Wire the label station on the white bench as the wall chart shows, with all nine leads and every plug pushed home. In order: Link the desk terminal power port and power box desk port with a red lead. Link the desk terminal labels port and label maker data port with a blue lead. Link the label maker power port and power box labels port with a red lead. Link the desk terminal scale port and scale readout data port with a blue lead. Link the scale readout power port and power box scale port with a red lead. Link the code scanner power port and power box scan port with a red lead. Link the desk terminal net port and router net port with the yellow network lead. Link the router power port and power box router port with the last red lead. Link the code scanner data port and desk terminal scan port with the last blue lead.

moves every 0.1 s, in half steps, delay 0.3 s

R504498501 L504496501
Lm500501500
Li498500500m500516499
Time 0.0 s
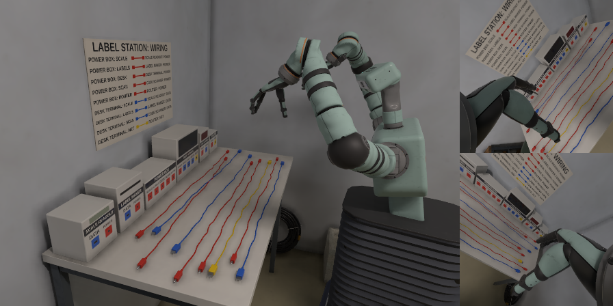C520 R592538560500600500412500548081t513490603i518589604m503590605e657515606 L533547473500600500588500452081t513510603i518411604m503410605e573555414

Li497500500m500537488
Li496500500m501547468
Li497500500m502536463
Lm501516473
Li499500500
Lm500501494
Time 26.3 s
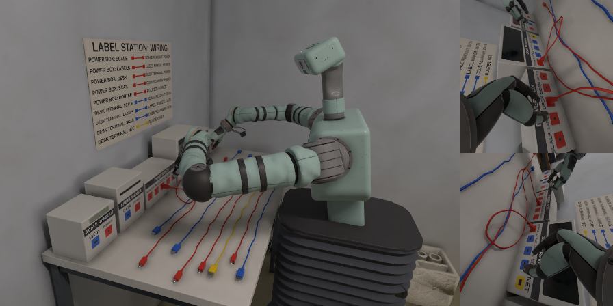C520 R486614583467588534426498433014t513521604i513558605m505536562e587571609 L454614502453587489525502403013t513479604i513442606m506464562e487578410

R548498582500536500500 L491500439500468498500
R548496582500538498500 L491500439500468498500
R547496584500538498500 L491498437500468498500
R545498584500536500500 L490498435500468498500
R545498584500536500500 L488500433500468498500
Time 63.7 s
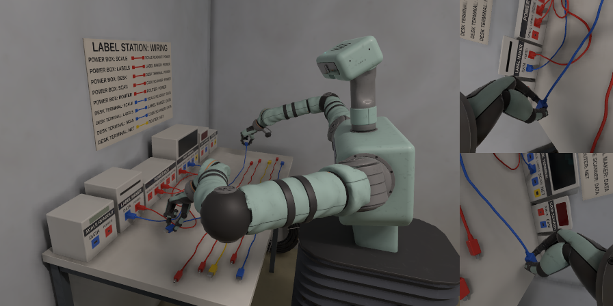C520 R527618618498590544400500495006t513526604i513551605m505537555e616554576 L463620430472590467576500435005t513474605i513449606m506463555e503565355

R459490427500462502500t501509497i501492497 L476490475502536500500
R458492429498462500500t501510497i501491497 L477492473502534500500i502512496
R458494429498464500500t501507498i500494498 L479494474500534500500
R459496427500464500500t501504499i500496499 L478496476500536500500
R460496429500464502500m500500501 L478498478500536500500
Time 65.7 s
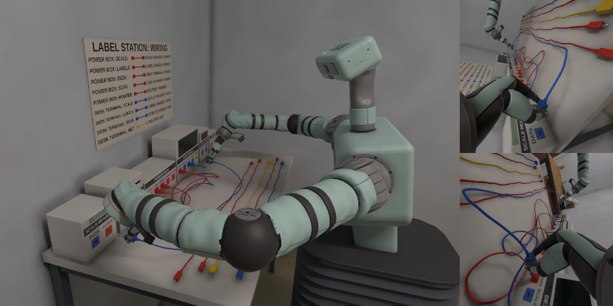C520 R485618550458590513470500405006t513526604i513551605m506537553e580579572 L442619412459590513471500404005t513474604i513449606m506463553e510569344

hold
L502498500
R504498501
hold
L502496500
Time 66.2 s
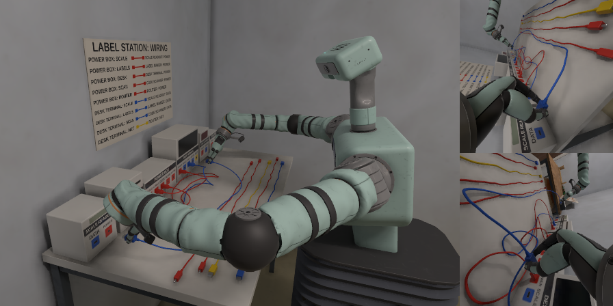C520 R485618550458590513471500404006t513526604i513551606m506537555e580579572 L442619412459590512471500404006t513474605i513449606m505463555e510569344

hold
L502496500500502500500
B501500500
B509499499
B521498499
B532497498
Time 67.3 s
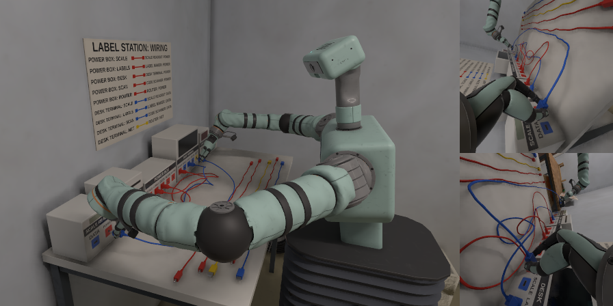C520 R472620557459590513470500405006t513526604i513551606m506537555e567580578 L428620419460591513470500405006t513474605i513449606m505463555e495569351

hold
hold
hold
hold
hold
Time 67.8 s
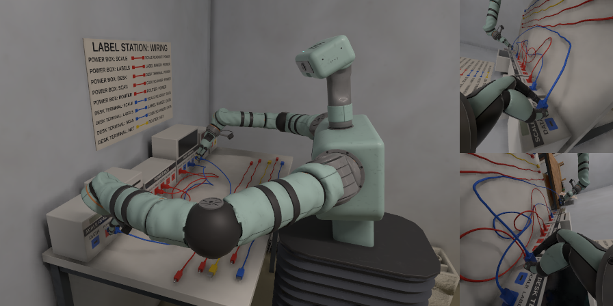C520 R473618557458590513470500405006t513526604i513551606m506537555e567580579 L428618419459590513469500405006t513474605i513449606m505463555e495569351

Rt499505499m500500501
hold
hold
hold
hold
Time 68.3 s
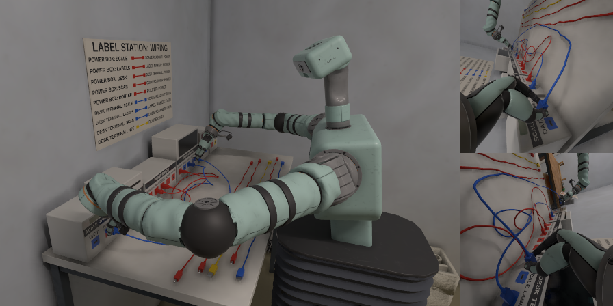C520 R472618557458590513470500405006t513526604i513551606m506537556e567580579 L427618419459590513470500405006t513474605i513449606m505463555e495569351

hold
hold
hold
R496518501498502498500 L496518501500502498500
R487542506497502493500 L489542504501504496500
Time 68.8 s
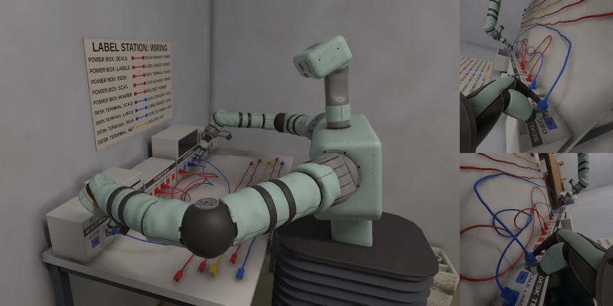C520 R471619557458590513470500405006t512526605i513551606m506537556e567580579 L427619419459590513470500405006t513474605i513449606m505463555e495569351

R478554508496502491500 L483556505499504494500
R474554507497504493500t501505498 L478554508499504494500
R474532507499504496500t501506498i501493498 L476532508t499492498i501508498m500500501
R476508508t501507498i501492497m500500499 L478508506t500490497
R483498505t501508498i501491497m500500498 L485496505t500489497i502510497m500500499
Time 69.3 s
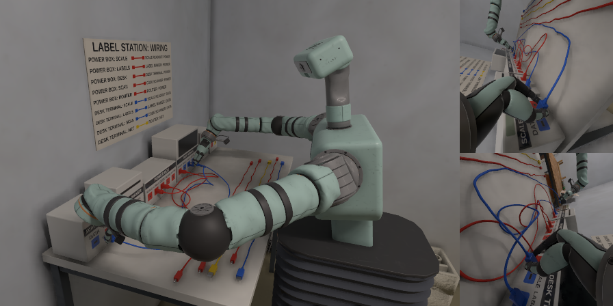C520 R468628559463592511468499405006t512526605i513551606m506537556e561585575 L424628420463592514467501406006t513474605i513449606m505463555e491577358

R487496504t501507498i501493497 L489494506t500493498i501507498
R491496504t501505499i501496499 L489494504m501500500
R491498502m500500501 L491496502m500500501
L495496503t500493498
Lt500491498i501508498
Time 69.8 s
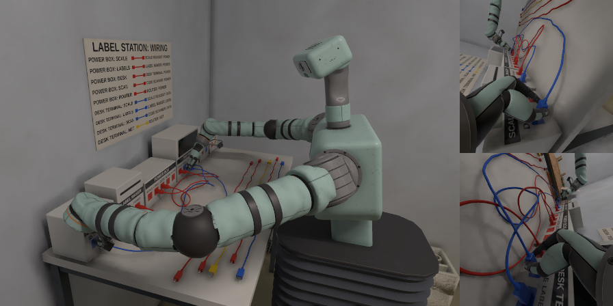C520 R462631560465593511467499406006t513526604i513551605m506537554e555586571 L418631422464592514466501406005t513474605i513449606m505463555e488579364

Rt499506499i500493498 Lt499490497i501509497m500500499
Rt499507498m500500499 Lt499489497i502511497
Rt499508498i501491497 Lt499488496i502512496m500499498
R500496502t500509497i502490497m500500498 Lt499487496
Rt500510497
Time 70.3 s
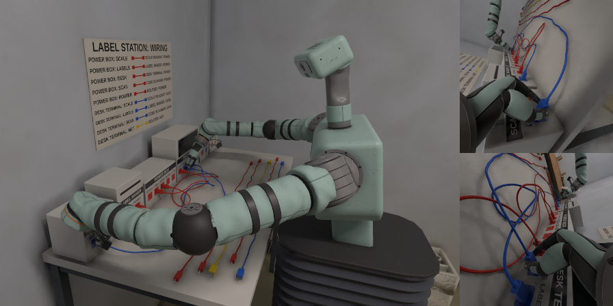C520 R461631560465593511467499406006t514526604i513551605m506537555e554587571 L417631422464592514466501406006t514474605i513449606m505463555e488579364

Rt499510497 Lm500500499
Ri501490496
hold
hold
hold
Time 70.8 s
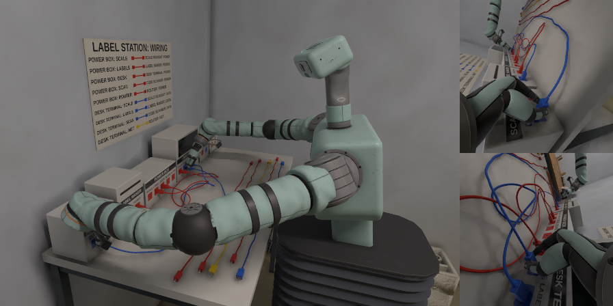C520 R461631561465593511467499406005t514526604i514551605m506537553e554586571 L417631422464592514466501406004t514473604i513451606m505462553e488579365

hold
hold
hold
hold
hold
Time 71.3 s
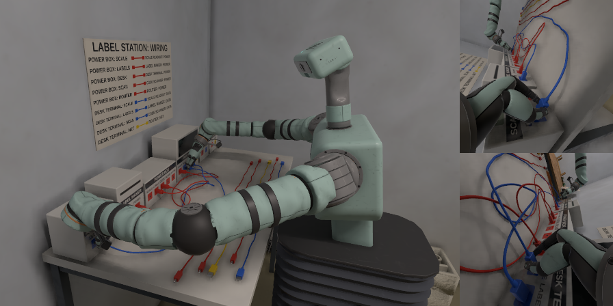C520 R461631561465593511467499406005t514526604i513551605m506537553e554586571 L417631422464592514466501406003t514473604i513451606m505462553e488579365

hold
hold
hold
hold
L504498499
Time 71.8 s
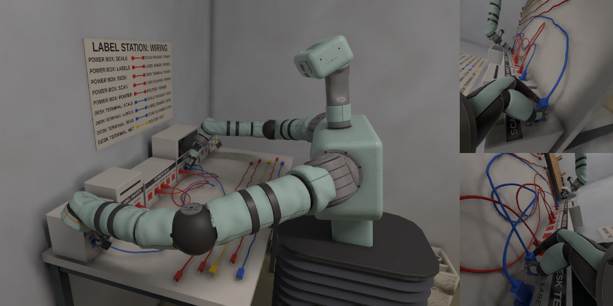C520 R461631561465593511467499406005t514526604i513551605m506537553e554586571 L417631422464592514466501406003t514473604i513451606m505462553e488579365

L511498498
L513498498t498491497i502510497
L511496496t498494498i501507498
Lt499495499i501506498m500501501
L504496499m500501502
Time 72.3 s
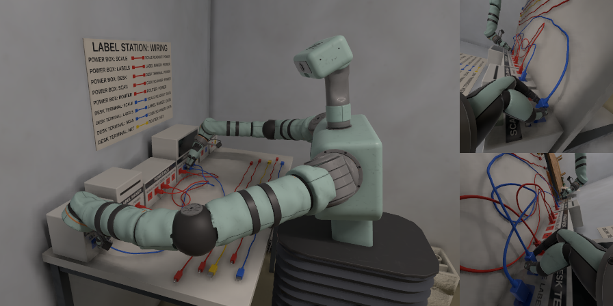C520 R461631561465593511467499406005t514526604i513551605m506537553e554586571 L418631422463592514466501406004t513472604i513450606m505462553e488579363

Lm500501503
hold
hold
hold
R500498502502496502500
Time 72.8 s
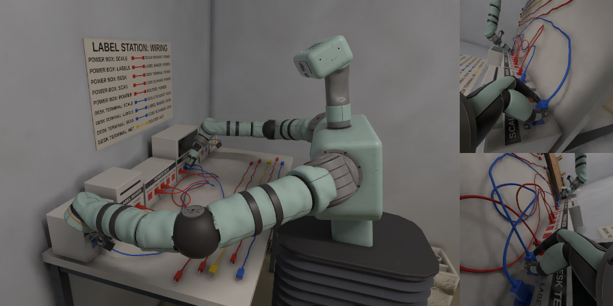C520 R461631561465593511467499406005t514526604i513551605m506537553e554586571 L419631422463592514466501406005t511474605i513449606m505463555e489579362

R499498504501492504500t499518493i503482493
R497500506501492506500t501529487i506472486m500500501 Lt502493498
R497500506503492507500t501532484i506469483
R497498506503492505500m500501500
R495498505501494504500
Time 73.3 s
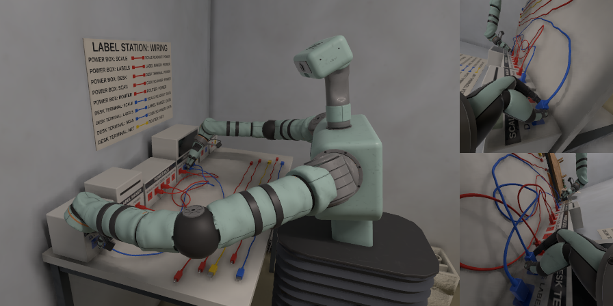C520 R461631561462592511471499404005t514527604i513551605m506537553e553587570 L419631422463592514466501406006t511474605i513449606m505463556e489579362

R491500504502494502500
R489500506m500500499
R487498506500498500500
R487498506
R489500506500500502500
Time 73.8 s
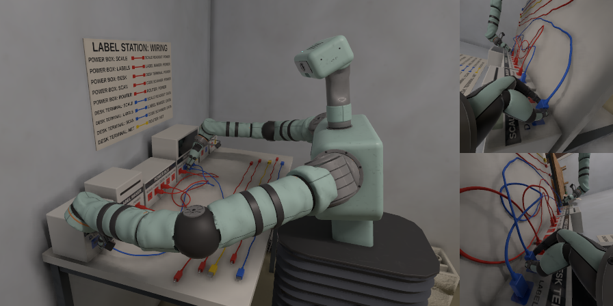C520 R460632562459591509477500403004t514528604i514551605m506538553e551588569 L420631422463592514466501406006t513474605i513449606m505463556e489579362

Rt501529485
hold
hold
R500500502t499516494i502482493
R504500499t499500500i500499500
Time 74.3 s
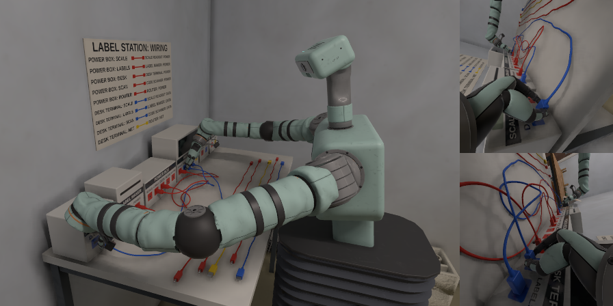C520 R459631562459591509478499402003t517529603i514552605m506538552e550588568 L420631422463592514466501406006t513474605i513449606m505463556e489579362

R504500499500500500500t500499500i500501500
R502496498t500499500i500502500
R507482497t500499500i500501500
R513464496t500498500i500502500
R526450493t498495500i500504500m500499504
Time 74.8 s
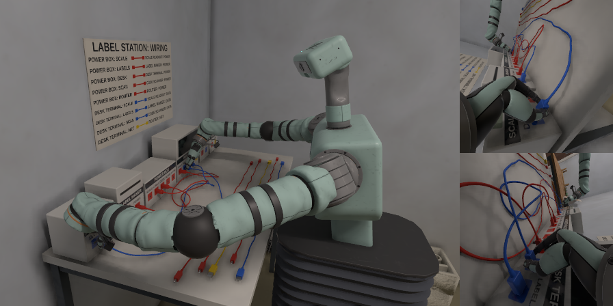C520 R459632562459591509478500402006t517527604i514554606m506538552e551588569 L419631422464592514466501406006t513474605i513449606m505463556e489579362

R537442489t497495501i499503500m500498506
R543444486t497496501m500499507e538472525
R543450486m499500505e536470523
R534462490t498499500m499500504
R524474492m500500502
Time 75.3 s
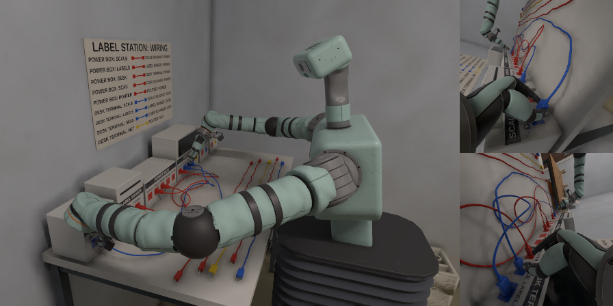C520 R466619560458590509478500402013t515521604i513557606m506536558e559582575 L419631422463592514466501406006t513474605i513449606m505463556e489579362

Rm500500502
R504494499
hold
hold
L504496501500496500500
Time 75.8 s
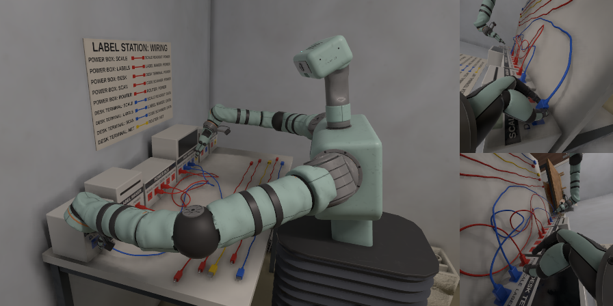C520 R471614558459591509478500402014t513520604i513558606m505536562e564578578 L419631422464592514466501406006t513474605i513449606m505463556e489579362

L502496500500492498500
L502496498502490498500
R502498498 L502496498502490500500
L502496498500490500500
L502496498500490500500
L502496500502492500500e498494500
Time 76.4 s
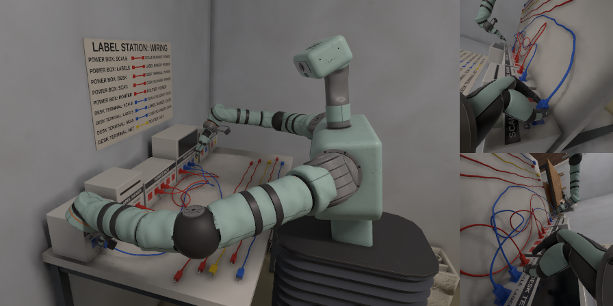C520 R471614558459591509478499402014t513520604i513558606m505536562e564578578 L419631422463592513472502404006t513474605i513449606m505463556e490578360

L502498500502492498500
L502496500500490498500
L502496498500490500500
L504496499502492500500
L504496499502492500500
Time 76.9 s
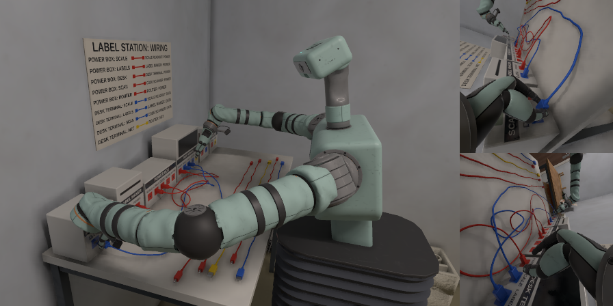C520 R471614558459591509478500402014t513520604i513558606m505536562e564578578 L419631422463592510481503402006t513474605i513449606m505463556e490576359

hold
Lt502493498
hold
hold
hold
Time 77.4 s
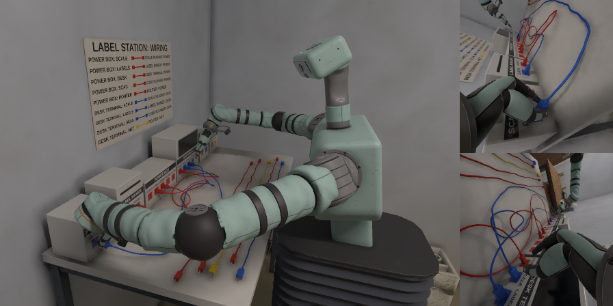C520 R471614558459591509478500402014t513520604i513558606m505536562e564578578 L419631422462592509487504401006t513474605i513449606m505463556e491576357

hold
L502496500500502500500
L500496500500504500500
L500496500500504500500
L500496500500506502500
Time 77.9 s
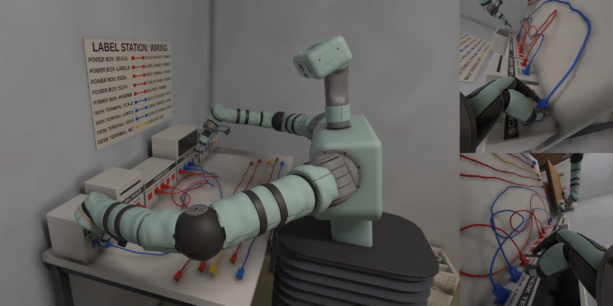C520 R471614558459591509478500402014t513520604i513558606m505536562e564578578 L419631422462592509487504401006t515474604i513449606m505463556e491576357

L502496500500506502500t499493499
L502498500500504500500
L500496500498504500500
L500496500498506502500
L500496502
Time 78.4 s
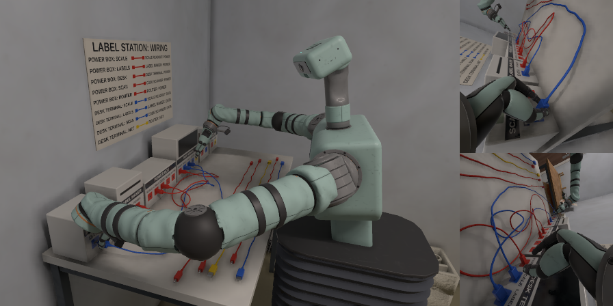C520 R471614558459591509478500402014t513520604i513558606m505536562e564578578 L419631422462592510482504402006t514474605i513449606m505463556e490577359

L496498501500502500500
L494498501500502500500
L493496503
hold
Lt499492498i501508498
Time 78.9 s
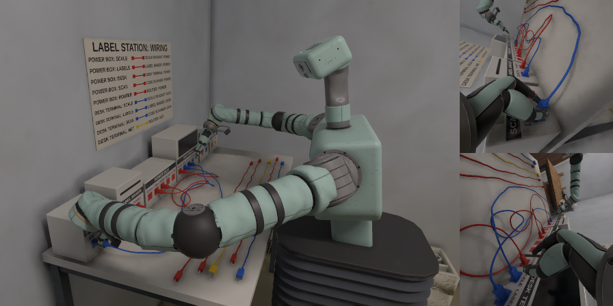C520 R471614558459591509478500402014t513520604i513558606m505536562e564578578 L418631422463592511478503402006t514474605i513449606m505463556e489577361

Lt499491497i501509497m500500499
Lt499489497i501510497m500499499
Lt499486495i501514495
L498498500500500502500t501476490i504523489
L496498499t503466482i507533481
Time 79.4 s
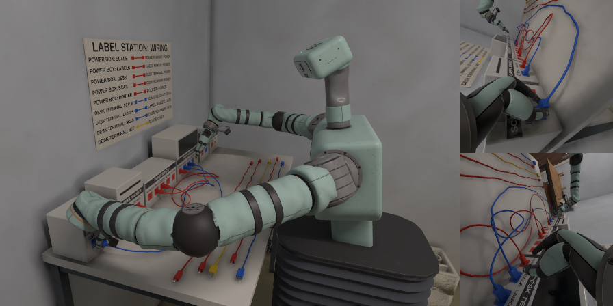C520 R471614558459591509478500402014t513520604i513558606m505536562e564578578 L417631422463592511478503402006t514474605i514449606m505463555e489578362

L496498499499502504500m500500499
L494498499497502504500t502467483
L494498499498502502500m500500498
L494496499500502502500i507534480
L490498498500502502500
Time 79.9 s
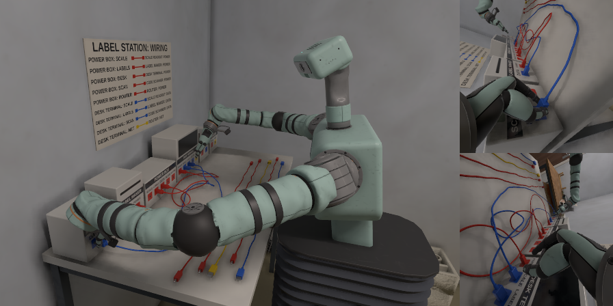C520 R471614558459591509478499402014t513520604i513558606m505536562e564578578 L416631423461592511477502403004t515472604i513449606m505462554e488578362

L488498500500502502500
L484498501500502502500
L484498501
L488498500
hold
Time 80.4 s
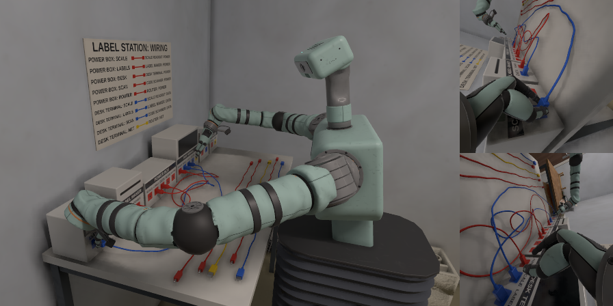C520 R471614558458591509478499402014t513520604i513558606m505536562e564578578 L415631423461591511474500403004t516472604i514449606m505462553e487578365

hold
hold
L496498497t500482494i503519493
L504498499t499500500i500501500
Lt500501500i498499500
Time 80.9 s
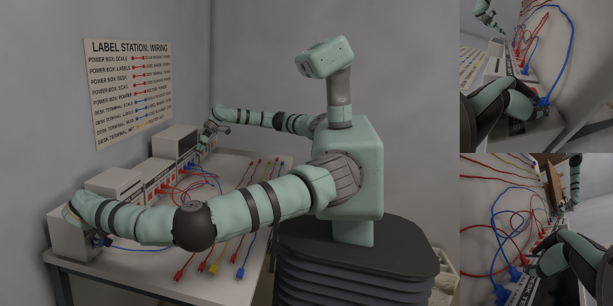C520 R471614558458591509478499402014t513520604i513558606m505536562e564578578 L414631423461591511473500404004t517472604i514449606m505462553e487579366

R504496501500502500500 L506496499t499499499i495501499
R511494506500508500500 L511476496500496500500t499499499i498501499
R518496514500518500500t500501500 L519456495500492500500t500499500i500501500
R525498521502526500500 L530444491500482500500t499505500i499495499m500500501
R528496526502532502500 L537444489500472500500t497503500i499496499m500500502e523446453
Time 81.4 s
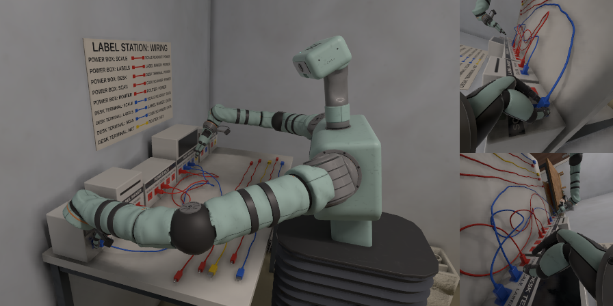C520 R471614559459591510476499403014t513520604i513558606m505536562e565578578 L415630423461591510475500403007t517474604i514447606m505462553e488577363

R529496528500536502500 L541450487500468500500t497504500m500501506
R529498530498538500500 L539460487500466500500t497501500m500500505
R529500530500538500500 L537472489500464500500m500500504
R529500530500536500500 L535482488500466500500m500499503
R529498530500536500500i500499500 L535490486500466500500m500500502
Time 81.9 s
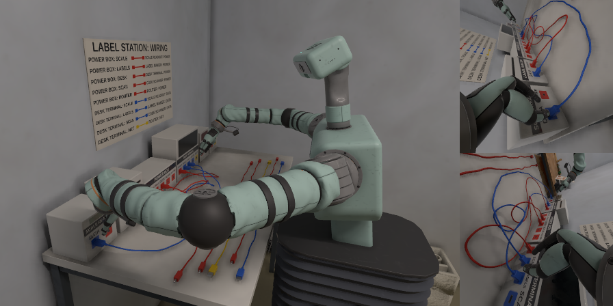C520 R478614567464591522447500415013t513521604i513558606m505536562e577573582 L424616420458591499501500400012t514478604i513444605m505463557e495563350

R529496530500538500500t500501500 L535494486500464498500m500500502
R529498530500538500500 L535498488500464498500m500500502
R529498532502536500500 L533500488498466500500
R529498532502536500500 L531500487498466500500
R530498534500538500500 L529498487500464500500m500500501
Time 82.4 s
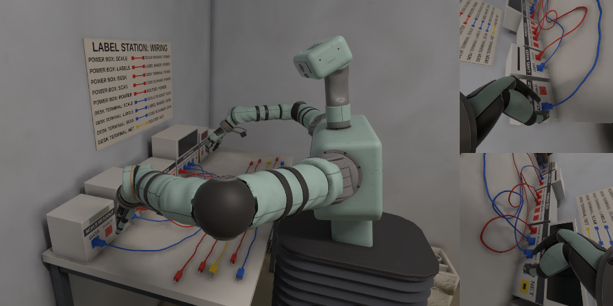C520 R486614576474591533421500439012t513522604i513557606m505536562e587566584 L434614416461591486534500406012t513478604i513444605m505463561e501555344

R534498537500538500500 L529498487500464500500
R537498540500538500500 L527500489500464500500
R541498544500538498500 L527500489500464500500
R542498549500538498500 L526500491500464500500
R543498551502538500500 L526498491498464500500
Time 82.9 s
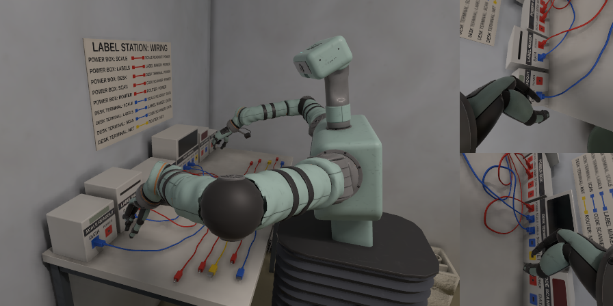C520 R495615586487590541404499471012t513522604i513557606m505536562e594560583 L441615412467591473563500422012t513478604i513444605m505463562e503555343

R545500551502538500500 L525498488498464502500
R546500549500536500500 L522500490500466502500
R544500549500536500500 L520504492500466500500
R539506544502536500500 L514510492498466500500e477504526
R532514535502534498500 L509516496498470500500
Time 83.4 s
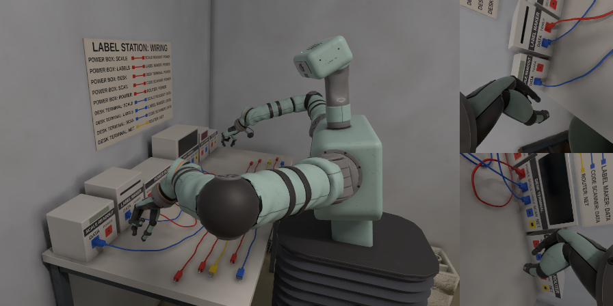C520 R507615600502590543400500506012t513522604i513557606m505536562e600554582 L448615410477590464585500447012t513478604i513444605m505463562e501555344

R519524520500522498500 L504524499498478500500
R507532505500510500500 L502528500500488500500
R502520498 L502518498
hold
hold
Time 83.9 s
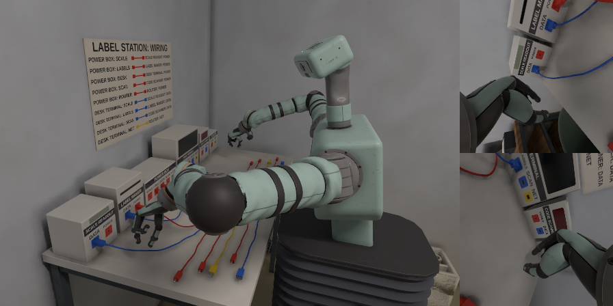C520 R514621608513590541405500530012t513522604i513557606m505536562e601556582 L450621409487590459595500469012t513478604i513444605m505463562e496558350

hold
R500498498 L500498500 B499500500
B491498500
B476496501
L511490498500500502500 B462494501
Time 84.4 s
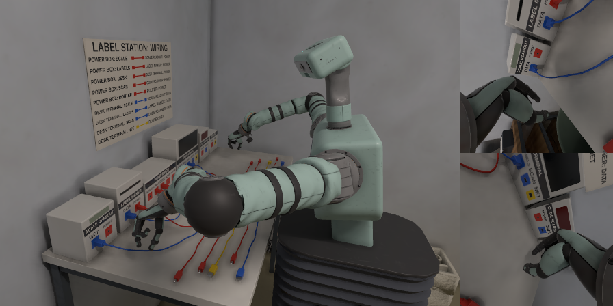C520 R514622608513590541405500530012t513522604i513557606m505536562e601556582 L450622409487590459595500469012t513478604i513444605m505463562e496558350

B456492501
B460492501
B471495500
L485510503 B487498500
hold
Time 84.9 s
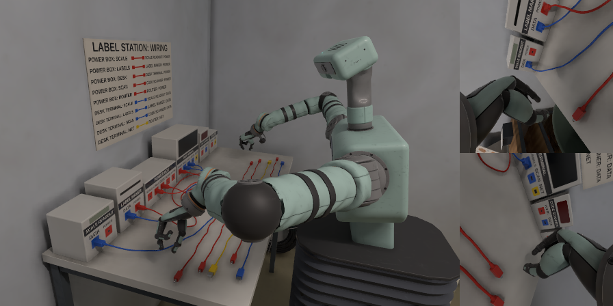C520 R534621605512590542404499530012t513522604i513557606m505536562e619556580 L471620405486590459595501469012t513478604i513444605m505463562e515558347

hold
hold
hold
hold
hold
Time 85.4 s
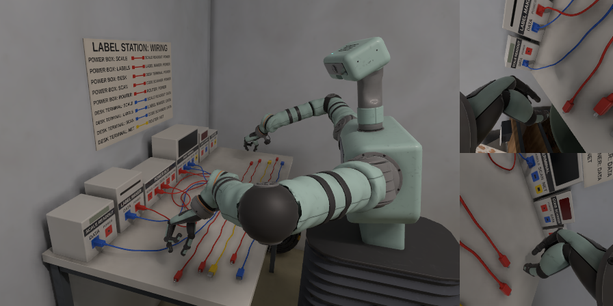C520 R534623605513590541404500530012t513522604i513557606m505536562e622557580 L471623406487590458595499469012t513478604i513444605m505463562e518559347

R498500500
hold
hold
R502512498 L502512498
R502532498 L502532498
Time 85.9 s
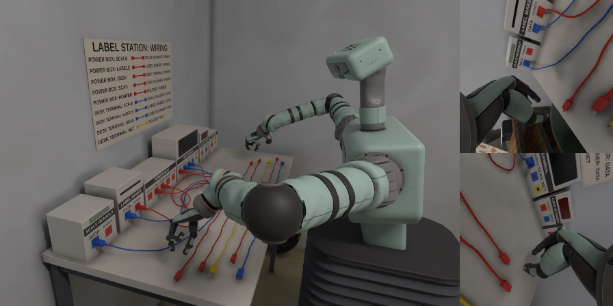C520 R535622605513590541404500530012t513522604i513557606m505536562e622556580 L472622405487590459595500469012t513478604i513444605m505463562e518559347

R500548500 L500550498
R498556500 L496560497
R500554500 L498556500
R502544498 L500546498
R504530499 L502532498
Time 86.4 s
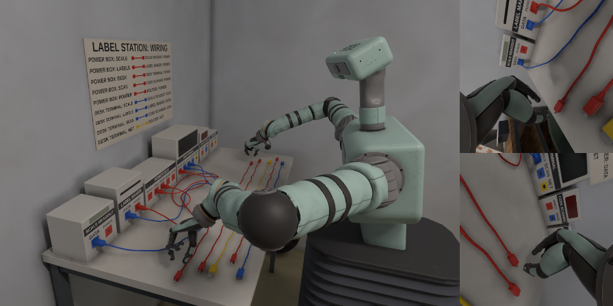C520 R535633605513590541404500530012t513522604i513557606m505536562e620563581 L472633405487590458595500469012t513478604i513444605m505463562e516565348

R502520498 L502518498
L502508498
hold
R502498498i499499499 Lt500499500
Rt500502500i500496500 L502500498500498500500t500495499i500504499m500500499
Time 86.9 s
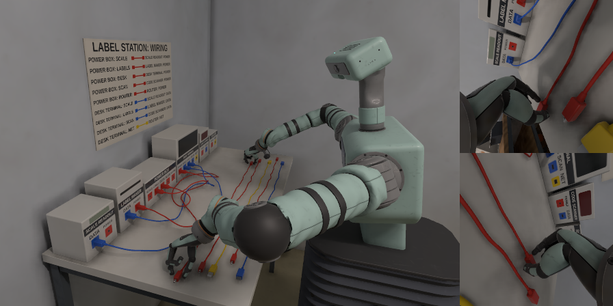C520 R535641605513590541405500530012t513522604i513557606m505536562e619568581 L472641405487590459595500469012t513478604i513444605m505463562e516569350

Rt500505500i500494500 Lt501491498i501508498m500500497
Lt501489498i501510498
Rt500505500i501493500 L500498498t501492498m500500497
Rt500504500i501493500 Lt501494499i501506499m500500497
Rt500504500i501493500 Lt501493498i501506498
